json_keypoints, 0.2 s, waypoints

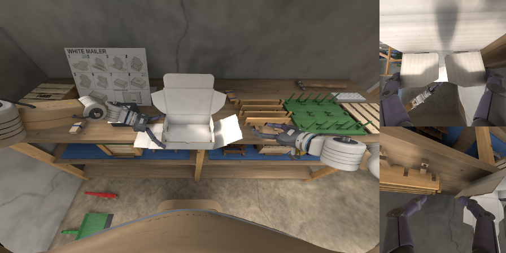R 420 -309 107, 76 31 -56, -37 93 1, 67, tips 0 -42 146, 0 41 147. L 451 107 47, 0 -85 -53, 100 0 0, 126, tips 0 89 137, 0 -89 137. Base. Head 0 52. Camera 98 -1 533, 61 0 -79, 0 -100 0
{"right": {"points": [327.9, -346.2, 174.6, 435.8, -348.7, 106.5, 403.5, -268.3, 107.5], "thumb": [0.0, -41.8, 146.0], "index": [0.0, 41.5, 146.6]}, "left": {"points": [451.2, 208.2, 110.9, 524.5, 106.7, 47.1, 378.4, 106.6, 46.9], "thumb": [0.0, 89.2, 136.6], "index": [0.0, -88.5, 137.5]}, "base": [0.0, 0.0, 0.000], "head": [-0.001, 0.909]}

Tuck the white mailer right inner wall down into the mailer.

{"right": {"points": [319.1, -335.0, 147.8, 428.4, -337.7, 82.0, 396.6, -257.3, 82.8], "thumb": [0.0, -42.8, 146.0], "index": [0.0, 42.1, 146.6]}, "left": {"points": [450.9, 209.1, 109.7, 524.2, 107.6, 46.1, 378.1, 107.4, 45.7], "thumb": [0.0, 87.5, 136.9], "index": [0.0, -86.9, 138.4]}, "base": [-0.6, 0.3, 0.000], "head": [-0.015, 0.905]}
